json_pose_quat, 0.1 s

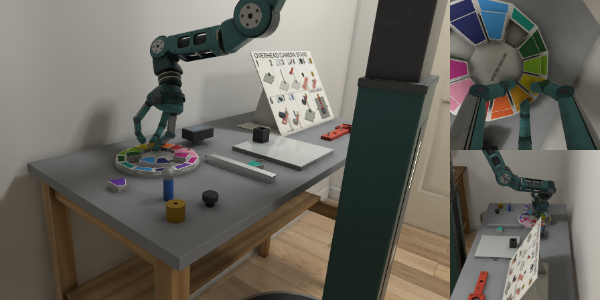R 426 152 38, 21 32 -92, 98 -11 18, 34, tips 0 -28 153, 16 9 150, -25 14 153. Base. Camera -220 762 317, 53 -79 -32, -82 -57 5
{"arm": {"position": [0.426, 0.152, 0.038], "rotation": [0.048, -0.721, -0.665, -0.190], "gripper": 0.034, "thumb": [0.000, -0.028, 0.153], "index": [0.016, 0.009, 0.150], "middle": [-0.025, 0.014, 0.153]}, "base": [0.000, 0.000, 0.000]}

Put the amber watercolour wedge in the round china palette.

{"arm": {"position": [0.425, 0.152, 0.040], "gripper": 0.037, "thumb": [0.000, -0.030, 0.153], "index": [0.018, 0.010, 0.150], "middle": [-0.027, 0.015, 0.153]}}
